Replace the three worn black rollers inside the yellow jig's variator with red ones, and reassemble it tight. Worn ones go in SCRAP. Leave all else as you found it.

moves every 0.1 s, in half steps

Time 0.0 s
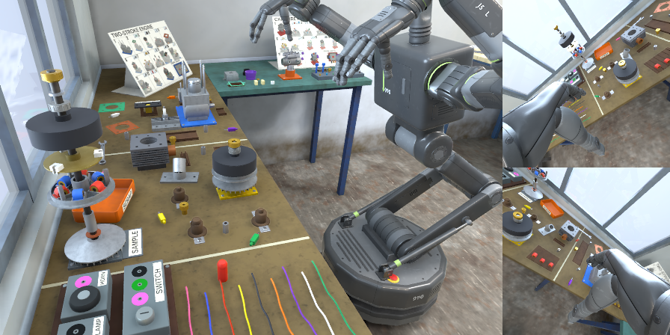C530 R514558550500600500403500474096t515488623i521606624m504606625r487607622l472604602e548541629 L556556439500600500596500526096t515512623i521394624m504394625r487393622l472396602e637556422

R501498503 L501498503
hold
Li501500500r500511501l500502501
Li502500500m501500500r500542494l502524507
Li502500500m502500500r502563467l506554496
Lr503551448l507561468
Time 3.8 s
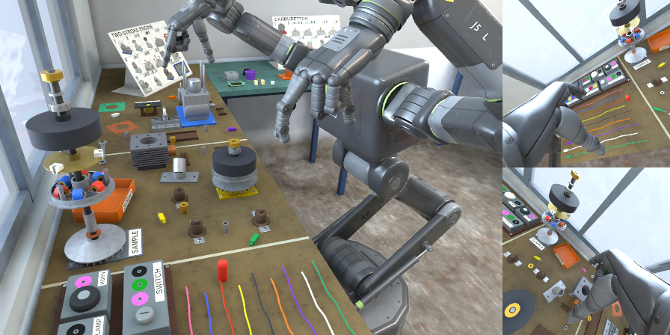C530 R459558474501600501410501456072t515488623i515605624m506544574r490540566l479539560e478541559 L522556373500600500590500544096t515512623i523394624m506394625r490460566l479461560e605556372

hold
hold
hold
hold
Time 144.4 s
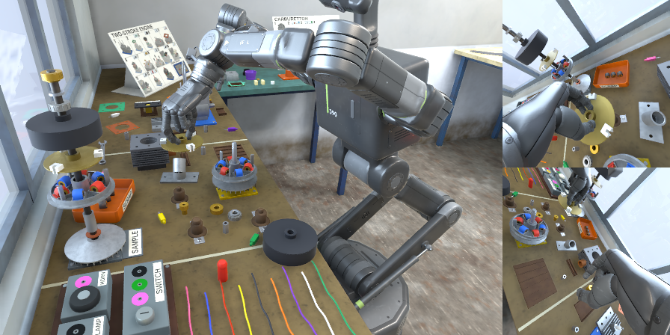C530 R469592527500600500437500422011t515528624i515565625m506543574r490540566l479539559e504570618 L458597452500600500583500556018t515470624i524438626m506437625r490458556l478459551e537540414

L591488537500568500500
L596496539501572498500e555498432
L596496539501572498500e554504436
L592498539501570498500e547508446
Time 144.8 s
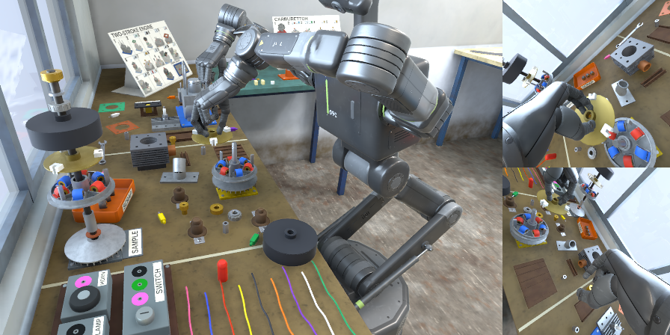C530 R469592527500600500437500422011t515528624i515565625m506543574r490540566l479539559e504570618 L476597460500600499599500512018t515470624i524438626m506437625r490458556l478459551e547539401

L586500537502564501500
L566510528503550499500
L540524517501530498500
L517530507501514498500
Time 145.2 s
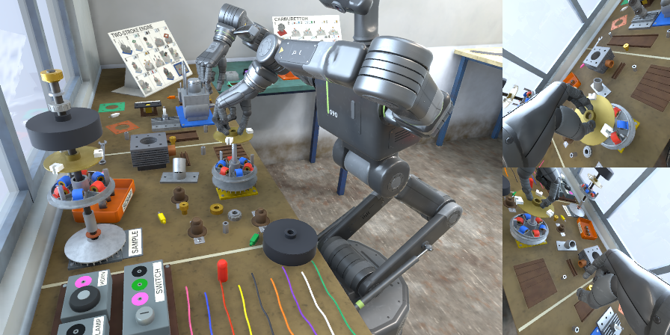C530 R469592527500600500437500422011t515528624i515565625m506543574r490540566l479539559e504570618 L487600465500600499598500482018t515470624i524438626m506437625r490458556l478459551e553542393

L507526503
L503514499
hold
hold
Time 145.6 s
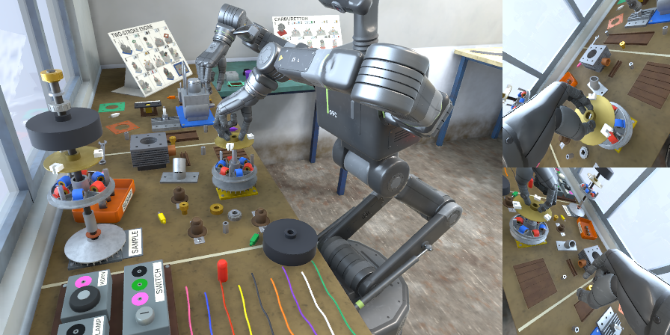C530 R469592527500600500437500422011t515528624i515565625m506543574r490540566l479539559e504570618 L487603465500600500598500481018t515470624i524438626m506437625r490458556l478459551e552545392

hold
L503504499500498500500
L503512499
L503522499
L503526499
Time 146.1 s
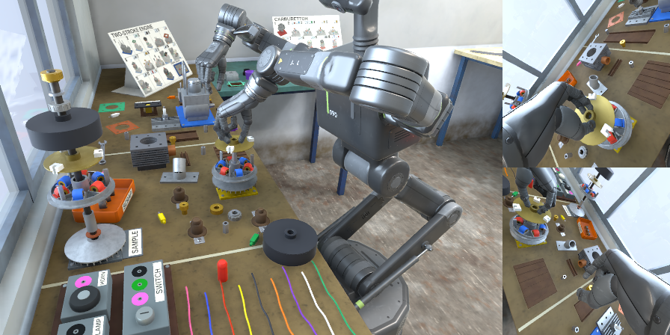C530 R469592527500600500437500422011t515528624i515565625m506543574r490540566l479539559e504570618 L487605465501600500598499482018t515470624i524438626m506437625r490458556l478459551e552546392

L503530499
L503530499e493508501
L503526499
L503518499
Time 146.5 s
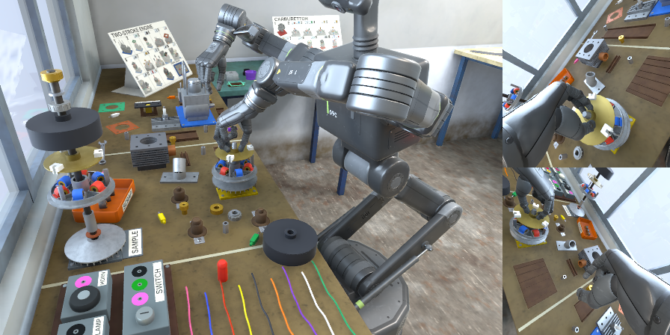C530 R469592527500600500437500422011t515528624i515565625m506543574r490540566l479539559e504570618 L487612465500600500598500482018t515470624i524438626m506437625r490458556l478459551e550548392

hold
hold
L503498499
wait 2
L503498499501500503500
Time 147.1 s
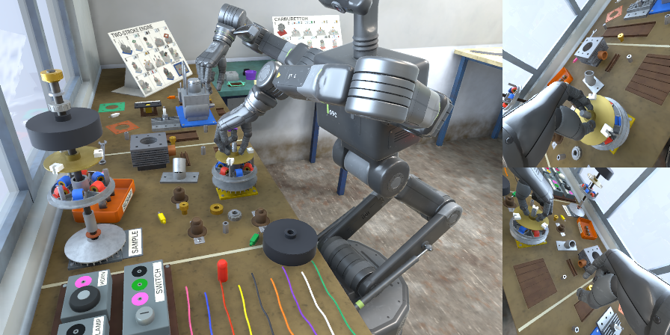C530 R469592527500600500437500422011t515528624i515565625m506543574r490540566l479539559e504570618 L487613465500600500598500482018t515470624i524438626m506437625r490458556l478459551e550549392

L503500499503500503500
L503502499
L503502499
hold
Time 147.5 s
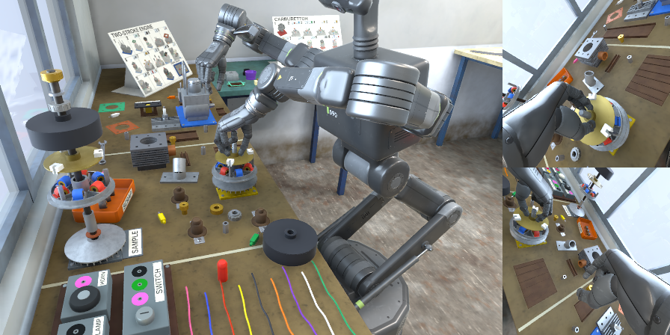C530 R469592527500600500437500422011t515528624i515565625m506543574r490540566l479539559e504570618 L487614465499600501598501482018t515470624i524438626m506437625r490458556l478459551e550550391

hold
hold
L503500499
hold
L503500499
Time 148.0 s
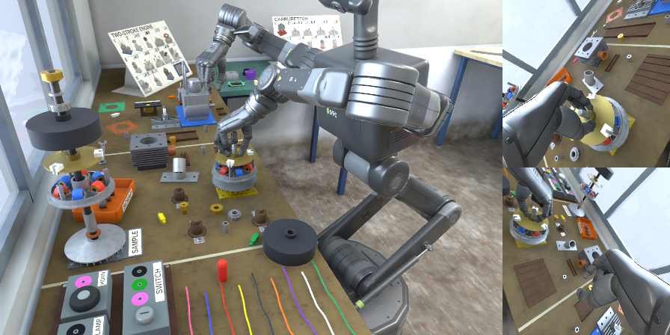C530 R469592527500600500437500422011t515528624i515565625m506543574r490540566l479539559e504570618 L487615465499600501598501482018t515470624i524438626m506437625r490458556l478459551e550550391

hold
hold
L502502501
L502506501
L503506499
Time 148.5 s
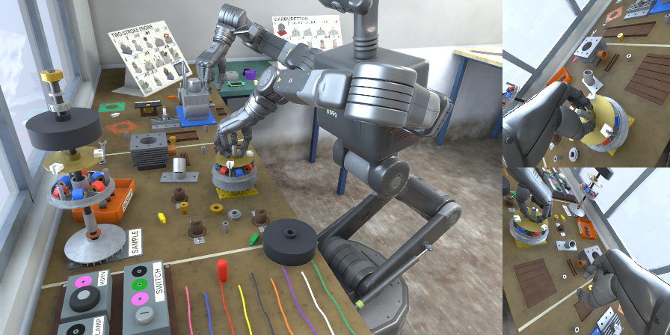C530 R469592527500600500437500422011t515528624i515565625m506543574r490540566l479539559e504570618 L487616465499600501598501482018t515470624i524438626m506437625r490458556l478459551e550551391

L503504499t501490498i499507498m500505498r500499500
L503504499t500497499i500502499m500502499
Lt500501500i500499500m500499500r500501500
Lt500501500i500498500m500498500r500501500
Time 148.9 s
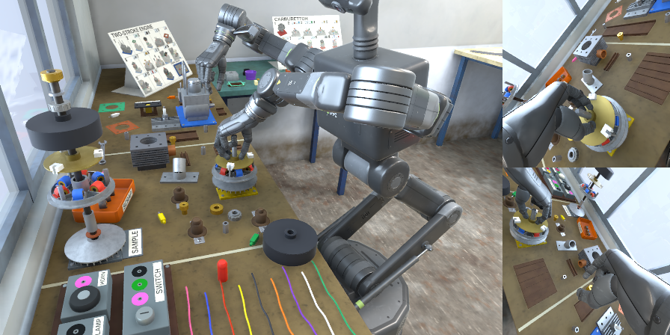C530 R469592527500600500437500422011t515528624i515565625m506543574r490540566l479539559e504570618 L487617465499600501598501482020t515472624i524437626m506436626r490458556l478459551e549552391

Lt500501500i500498500m500498500
Lt500502500i500497500m500498500
Lt500505500i500493500m500494500r500500501l500501501
L503490499t500506500i500493500m500494500r500502503l501502503
L503478499t500503500r500501506l500501505
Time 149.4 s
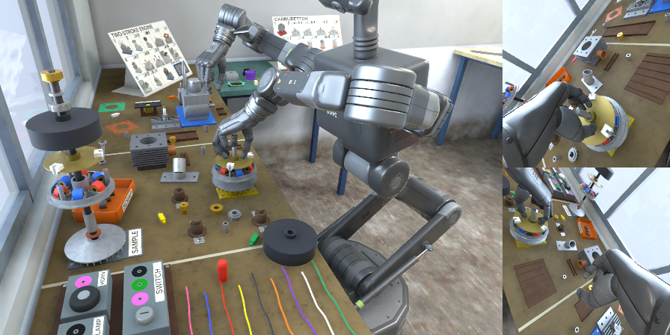C530 R469592527500600500437500422011t515528624i515565625m506543574r490540566l479539559e504570618 L487616465499600501598501482033t514477625i524429626m506430626r490460558l479460553e549551391

L503456499l500501504
L503440497r500500503
L509424489r500500502l500500502e529462499
L518424473500498500500t501502500i500499500m500498500r500500502l501500502
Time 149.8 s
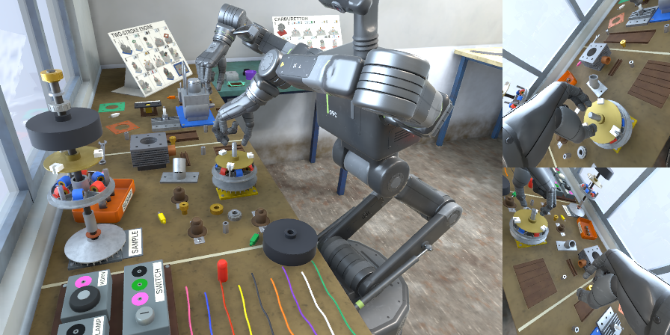C530 R469592527500600500437500422011t515528624i515565625m506543574r490540566l479539559e504570618 L488604464499600501598501482034t514477625i524428626m506429626r490460563l478461557e553546391

L533450442500496500500i500498500
L550484415500496500500r500500502l500500502
L557506396500494500500t500501500r500500502l500500502e597528437
L561512393498494499500e604534440
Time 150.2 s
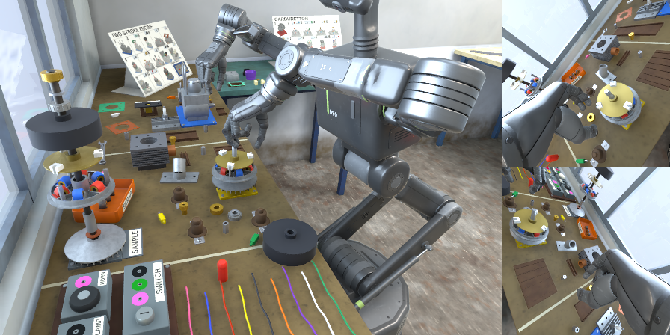C530 R469592527500600500437500422011t515528624i515565625m506543574r490540566l479539559e504570618 L497601447499600501599501485038t515479625i524426626m506427626r490460565l478461559e568547381

L559512397499494497500e607536448
L559514397499494497500
L560514395
L560516395498494499500
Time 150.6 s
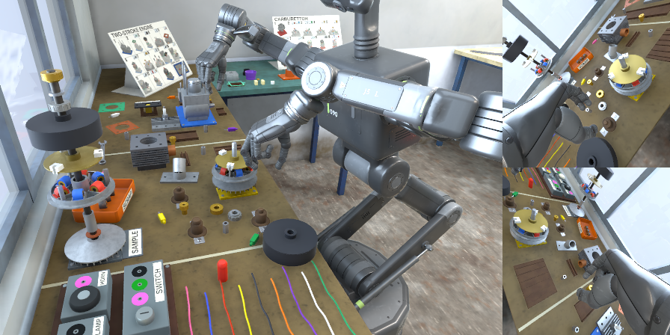C530 R469592527500600500437500422011t515528624i515565625m506543574r490540566l479539559e504570618 L509604427500600501599500489038t515480625i524426626m506427626r490460566l479461559e590556372

L560514395498494499500
L559516399498494499500
L550532413
L538552431500496500500
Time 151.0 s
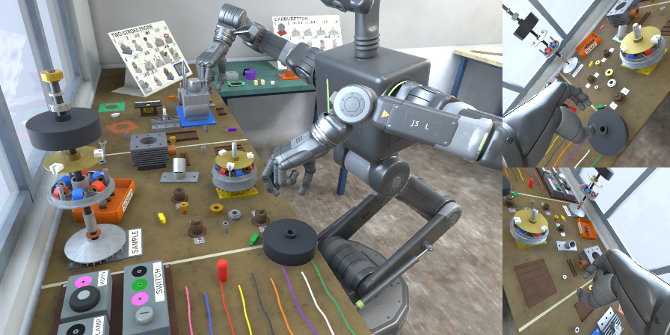C530 R470592527500600500437500422011t515528624i515565625m506543574r490540566l479539559e504570618 L519609408500600500600500492038t515480625i524426626m506427626r490460566l479461559e611568370

L521568461
L509572484
L503560499
L501538503
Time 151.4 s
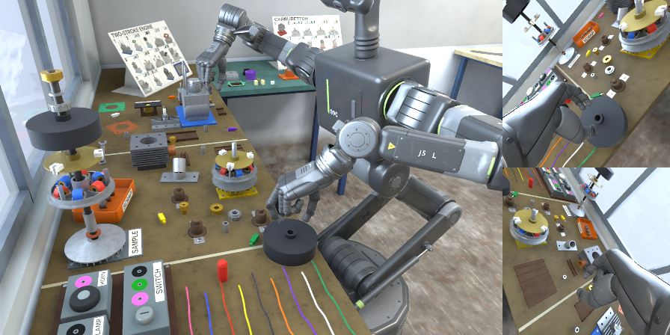C530 R469592527500600500437500422011t515528624i515565625m506543574r490540566l479539559e504570618 L521622405500600500600500493038t515480625i524426626m506427626r490460566l479461559e617574371

L501516503
hold
hold
L500498500
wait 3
L499498502
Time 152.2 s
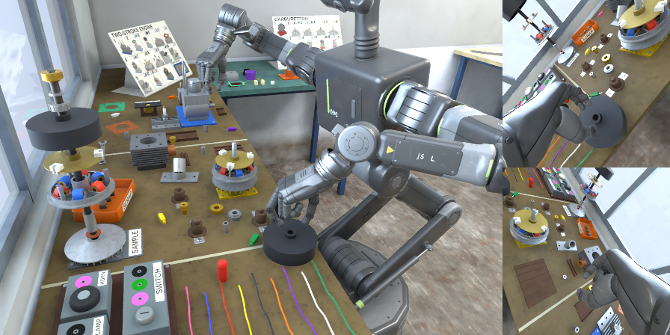C530 R469592527500600500437500422011t515528624i515565625m506543574r490540566l479539559e504570618 L521623405500600500600500493038t515480625i524426626m506427626r490460566l479461559e617574370

hold
hold
hold
L500510500
L498520499
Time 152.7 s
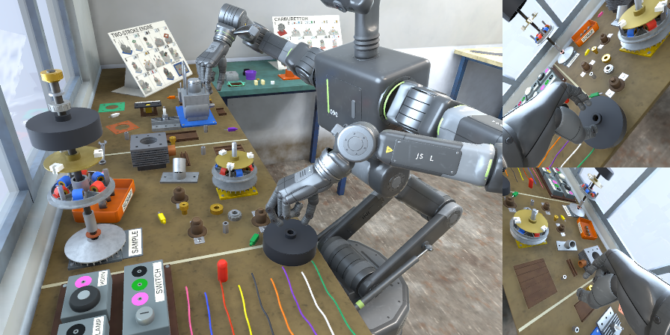C530 R469592527500600500437500422011t515528624i515565625m506543574r490540566l479539559e504570618 L521624405500600500600500493038t515480625i524426626m506427626r490460566l479461559e617574370

L498532499e494498498
L500534500
L502526501
L502516501t500497500i500504500m500503500
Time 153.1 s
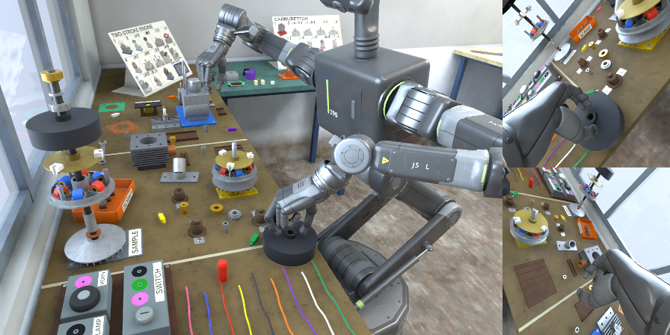C530 R469592527500600500437500422011t515528624i515565625m506543574r490540566l479539559e504570618 L520630405500600500600500493038t515480625i524426626m506427626r490460566l479461559e616575370

L503508499t500494500i500506500m500505500
L501504498i500506500m500505500
Lt500495500i500506500m500506500
Lt500495500i500506500m500506500
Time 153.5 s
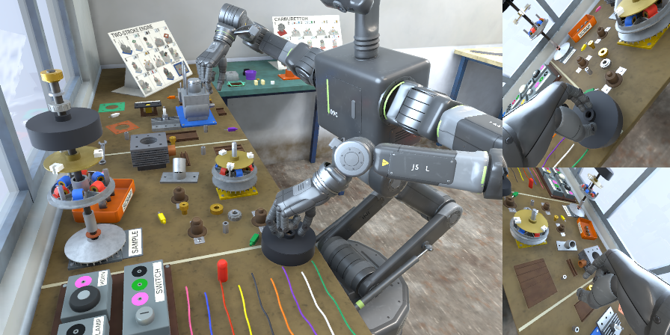C530 R470592527500600500437500422011t515528624i515565625m506543574r490540566l479539559e504570618 L520631405500600500600500493028t515475625i524433626m506432626r490460566l479461559e616575370

L502504501i499501500m500500499
Lt500494499
Lt499494499
hold
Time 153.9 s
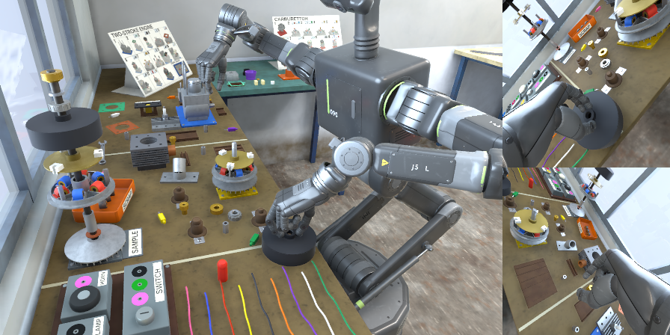C530 R470592527500600500437500422011t515528624i515565625m506543574r490540566l479539559e504570618 L520631405499600500600501493023t515471624i523433626m506432625r490460566l479461559e616575370

Lt500500499i500503499
Lt501496499i500506499m500503500r500500499l500500499
Lt501492498i500507498m500505499r500500497l500500497
Lt502488497i499507498m500505498l501500497
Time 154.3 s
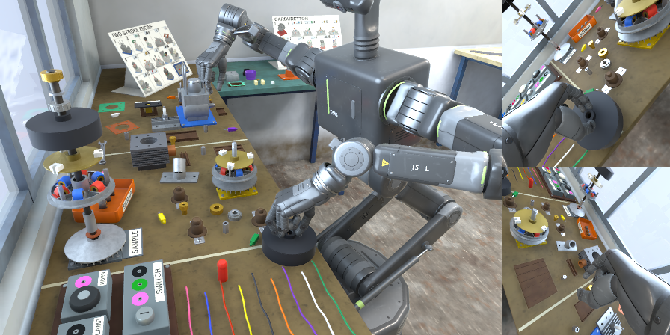C530 R469592527500600500437500422011t515528624i515565625m506543574r490540566l479539559e504570618 L520631405499600500600501493021t515470624i524435625m506433625r490460565l478461558e616575370

Lr500500497
Lr500500497l501499498
L500500500m500504499l501499498
L502496501r500500497l500500498
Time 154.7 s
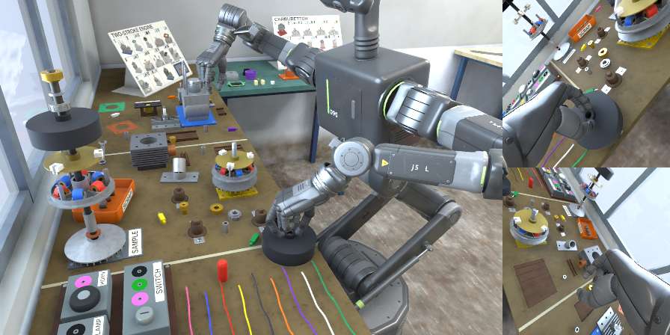C530 R469592527500600500437500422011t515528624i515565625m506543574r490540566l479539559e504570618 L520631405500600500600500493020t515469624i524435625m506434625r491460561l479460555e616575370

L502490501r499500497l500500498
L503476499
L500460500r500499497l500499498
L500442500
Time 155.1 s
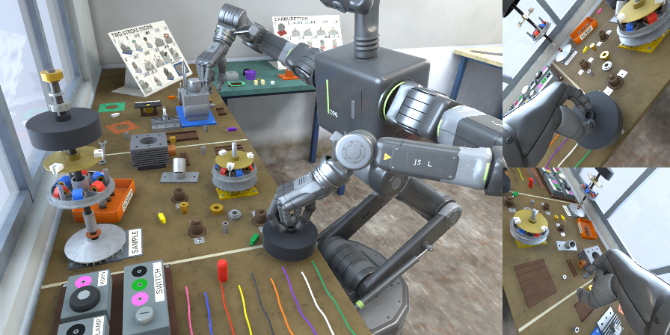C530 R469592527500600500437500422011t515528624i515565625m506543574r490540566l479539559e504570618 L520626405500600500600500493020t515469624i524435625m506434625r490459558l479459552e617574370

L500424500
L500410500r499499499l500499499
L502402501
L502398501
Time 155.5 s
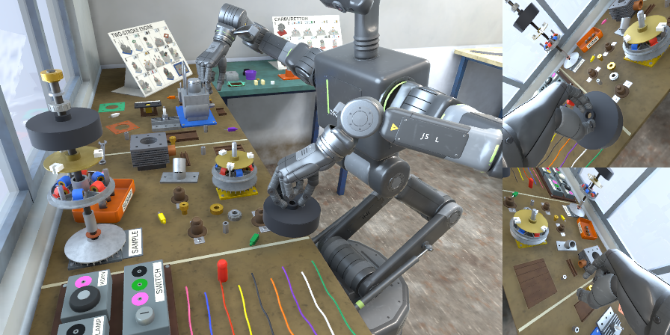C530 R469592527500600500437500422011t515528624i515565625m506543574r490540566l479539559e504570618 L520609405499600500600501493020t515469624i524435625m506434625r490458556l478458551e616571370

L500396500r500498499e485462504
L495404511
L486420527
L474444550
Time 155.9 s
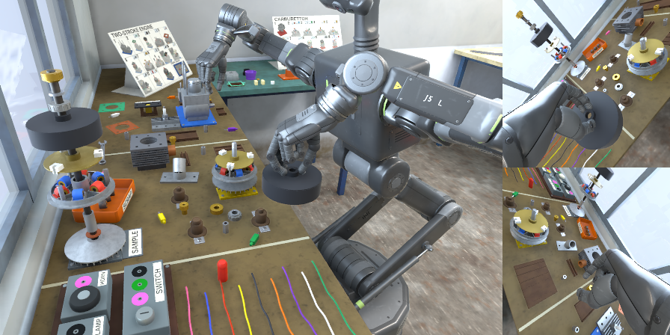C530 R470592527500600500437500422011t515528624i515565625m506543574r490540566l479539559e504570618 L519592408499600500600501493020t515469624i524435625m506434625r490457556l478458551e612564371

L460472572
L452492586
L451500590e415444516
L453500589500500500500
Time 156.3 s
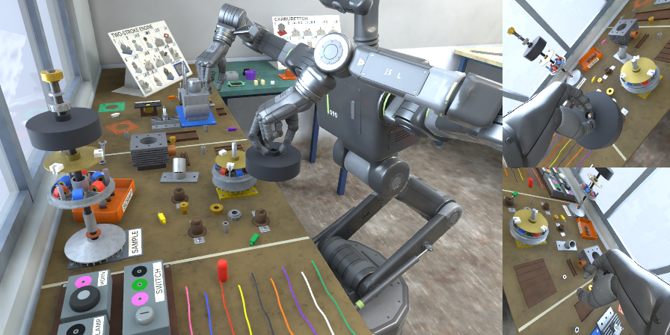C530 R469592527500600500437500422011t515528624i515565625m506543574r490540566l479539559e504570618 L509590424500600500600500493020t515469624i524435625m506434625r490457556l478458551e597554372

L452498591
L452498591
L453496589
L453498589e412456549
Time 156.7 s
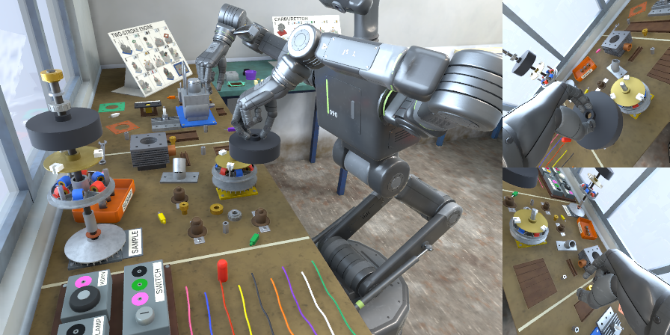C530 R469592527500600500437500422011t515528624i515565625m506543574r490540566l479539559e504570618 L500590442500600500600500493020t515469624i524435625m506434625r490457556l478458551e579545379

L453498589e414460554
L453498589e415464561
L454500587e419474561
L462512573e431484555
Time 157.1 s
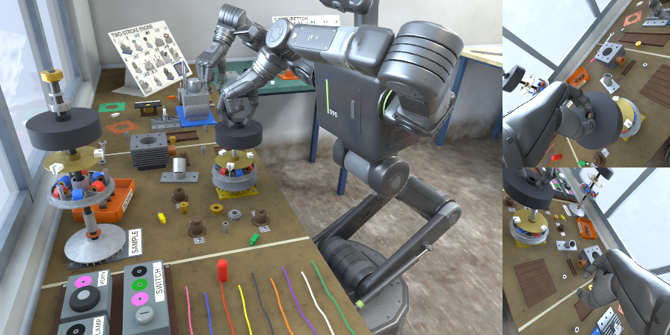C530 R469592527500600500437500422011t515528624i515565625m506543574r490540566l479539559e504570618 L490590459500600500600500493020t515469624i524435625m506434625r490457556l478458551e562537391

L475530553e448496541
L488544528
L496550509
L502542501
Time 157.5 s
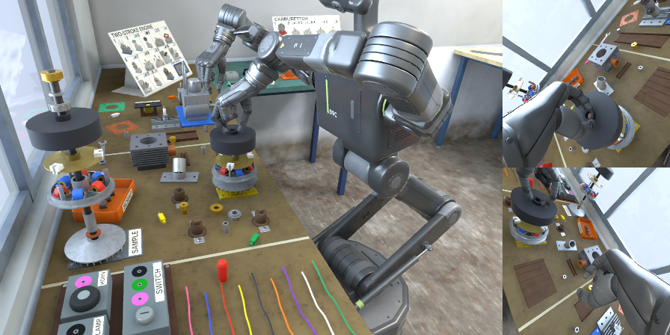C530 R469592527500600500437500422011t515528624i515565625m506543574r490540566l479539559e504570618 L487599465500600500600500493020t515469624i524435625m506434625r490457556l478458551e554538396

L503530499
L504516502
hold
L503500499
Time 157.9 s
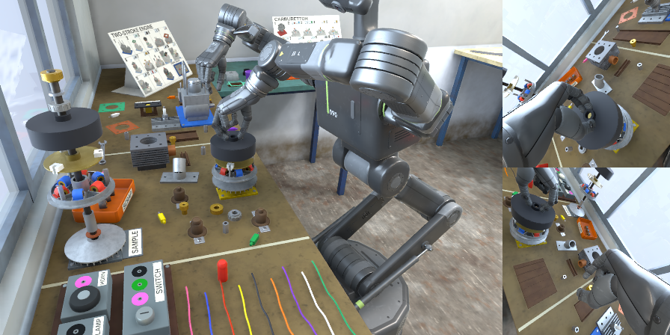C530 R469592527500600500437500422011t515528624i515565625m506543574r490540566l479539559e504570618 L487603465500600500600500493020t515469624i524435625m506434625r490457556l478458551e552540396

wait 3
L503496499
L505496498
hold
hold
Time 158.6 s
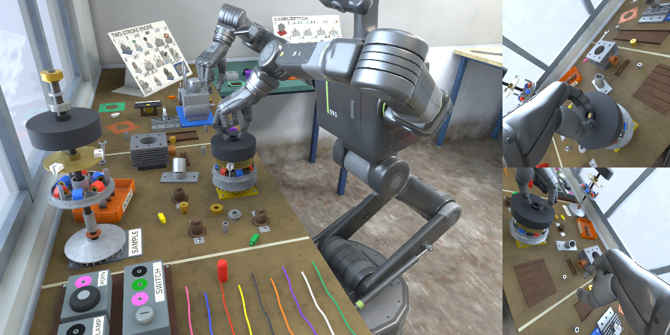C530 R469592527500600500437500422011t515528624i515565625m506543574r490540566l479539559e504570618 L487603465500600500600500493020t515469624i524435625m506434625r490457556l478458551e552540395

hold
L504504500
L506510502
L506518502
L504522500
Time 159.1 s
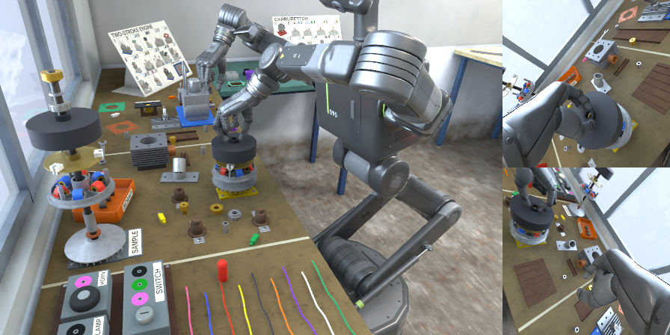C530 R469592527500600500437500422011t515528624i515565625m506543574r490540566l479539559e504570618 L488604465500600500600500493020t515469624i524435625m506434625r490457556l478458551e552541395

L503528499
L503528499
L503526499e492506503
L503522499
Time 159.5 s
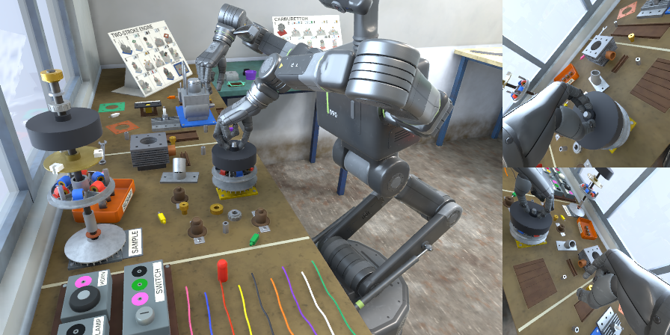C530 R469592527500600500437500422011t515528624i515565625m506543574r490540566l479539559e504570618 L488610465500600500600500493020t515469624i524435625m506434625r490457556l478458551e550544395

L503518499
L503512499
L503506499
hold
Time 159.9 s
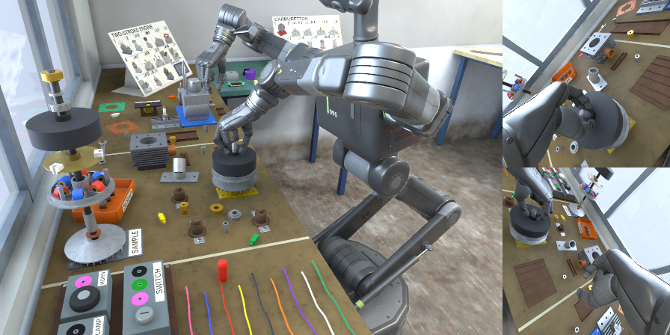C530 R469592527500600500437500422011t515528624i515565625m506543574r490540566l479539559e504570618 L488613465500600500600500493020t515469624i524435625m506434625r490457556l478458551e549545395

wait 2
L503500499t501495499i500503499m500502499
Lt500499500i500501500m500501500
Lt500501500i500499500m500499500
Lt500502500i500498500m500498500
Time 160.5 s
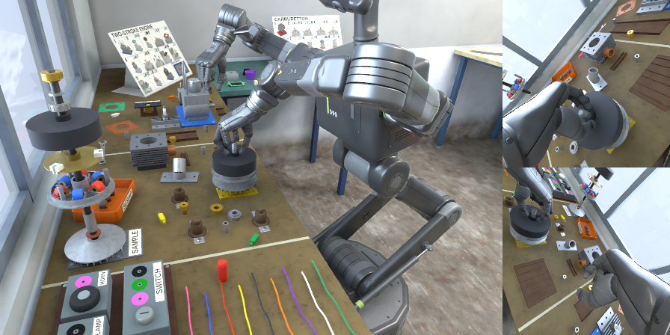C530 R469592527500600500437500422011t515528624i515565625m506543574r490540566l479539559e504570618 L488614465500600500600500493022t515471624i524434625m506433625r490457556l478458551e549545395

Lt500502500i500497500m500497500
Lt500503500i500497500m500497500
L503490499t500507500i500495500m500496500r500502504l500502502
L503480499t500508500i500495500r500501503l501503503
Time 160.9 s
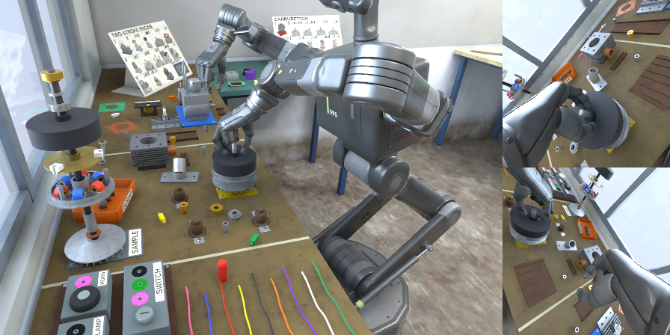C530 R469592527500600500437500422011t515528624i515565625m506543574r490540566l479539559e504570618 L488613465500600500600500493031t515476624i524430625m506429625r490458558l478460552e549545395

L503460499t500505500r500502507l501502505
L502446496500498500500r500500504
L502438486500490500500r500500504
L503442467500476500500t500503500i500497500m500497500r500500502l500500502
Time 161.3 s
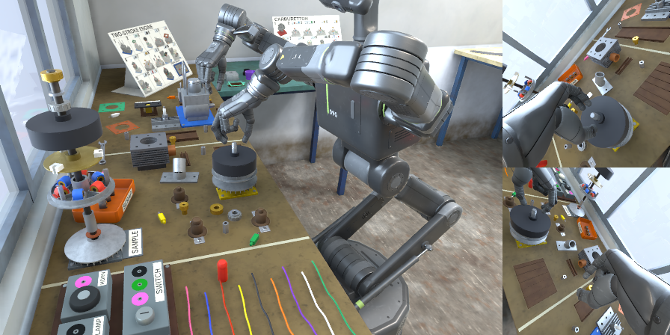C530 R469592527500600500437500422011t515528624i515565625m506543574r490540566l479539559e504570618 L488603463500600500600500497037t515479624i524427625m506428625r490459563l479461557e552541395

L505470437500454500500t500504500i500496500m500496500r500500502e530472496
L505500407500434500500r500500502l500500502e527482494
L505522391500422500500e518492493
L506528389500418500500r500501501l500500502e510502491
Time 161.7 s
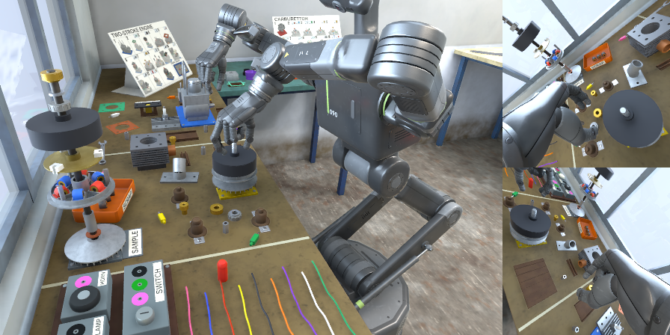C530 R469592527500600500437500422011t515528624i515565625m506543574r490540566l479539559e504570618 L488603446500600501591500541044t515483624i524423625m506424625r490459565l478461559e558537393

L505538398500424500500r500501501e503506493
L505554413498436499500
L503578442498458499500
L504594476
